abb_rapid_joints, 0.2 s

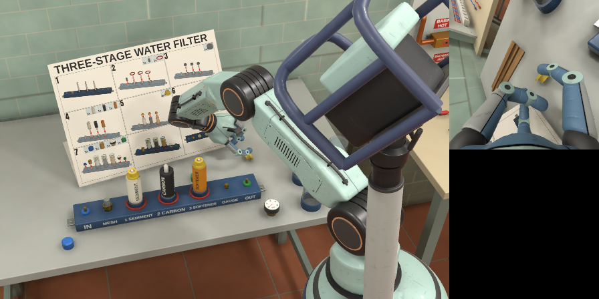R joints 31 57 72 -46 74 -45, 355 -449 78, -61 -49 -62, 48 39 -78, 48, tips 0 29 103, 30 17 147, -29 17 147. Torso joints 290. Base. Camera -3 930 1266, 22 -72 -65, -95 -30 1
MoveAbsJ [31.4,57.3,71.7,-46.3,73.9,-45.2], vmax, fine, tool0;
g_MoveTo 48.3;
Set_thumb [0.0,28.8,102.5];
Set_index [29.6,16.7,146.6];
Set_middle [-29.1,16.7,146.6];
Set_torso [289.7];
Set_base [0.0,0.0,0.0];

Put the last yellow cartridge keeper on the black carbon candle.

MoveAbsJ [30.8,58.5,71.1,-47.6,75.3,-43.9], vmax, fine, tool0;
g_MoveTo 48.8;
Set_thumb [0.0,28.7,102.6];
Set_index [30.1,16.9,146.9];
Set_middle [-29.2,16.8,146.5];
